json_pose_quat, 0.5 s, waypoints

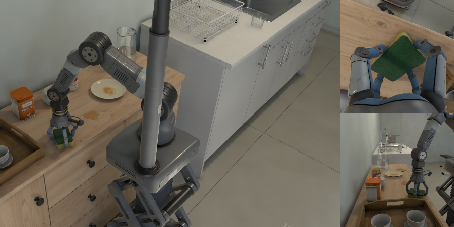R 390 138 25, 0 0 -100, 45 89 0, 60, tips 0 -39 123, 50 0 124, 0 35 124, -50 0 124. Camera -599 887 1151, 42 -66 -62, -79 -61 10
{"arm": {"position": [0.390, 0.138, 0.025], "rotation": [0.001, 0.231, 0.973, -0.001], "gripper": 0.060, "thumb": [0.000, -0.039, 0.123], "index": [0.050, 0.000, 0.124], "middle": [0.000, 0.035, 0.124], "ring": [-0.050, 0.000, 0.124]}}

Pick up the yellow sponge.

{"arm": {"position": [0.391, 0.136, 0.032], "rotation": [0.002, 0.235, 0.972, 0.000], "gripper": 0.035, "thumb": [0.000, -0.031, 0.122], "index": [0.034, 0.000, 0.121], "middle": [0.000, 0.020, 0.120], "ring": [-0.034, 0.000, 0.121]}}
